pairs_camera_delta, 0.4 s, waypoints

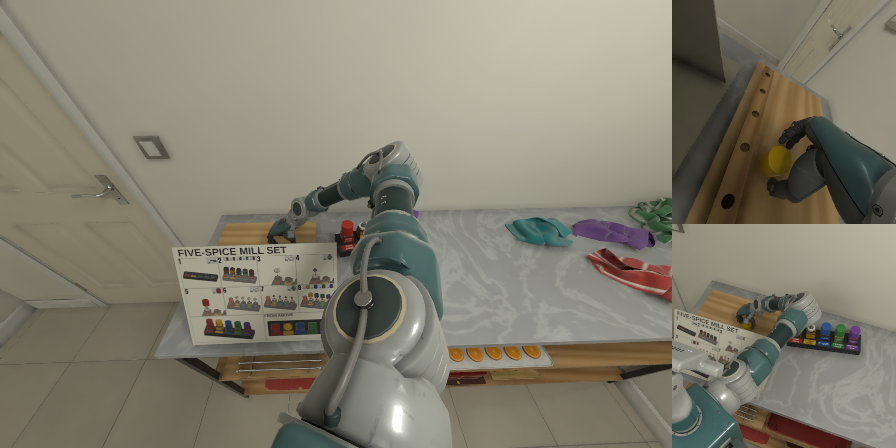R -195 83 843, 2 72 69, -97 -14 17, 55, tips 15 12 124, 24 82 126, 7 82 126, -10 40 66, -21 39 60. Base. Head -70 45. Camera 710, 0 -71 -71

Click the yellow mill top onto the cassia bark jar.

position x=+0 y=+8 z=+8 rotation rx=+0.1 ry=+0.0 rz=+0.0 grip=+1 thumb thumb_x=+0 thumb_y=+0 thumb_z=+0 index index_x=+0 index_y=+0 index_z=+0 middle middle_x=+0 middle_y=+0 middle_z=+0 ring ring_x=+0 ring_y=+0 ring_z=+0 little little_x=+0 little_y=+0 little_z=+0 | head pan=+0.1 tilt=+0.0
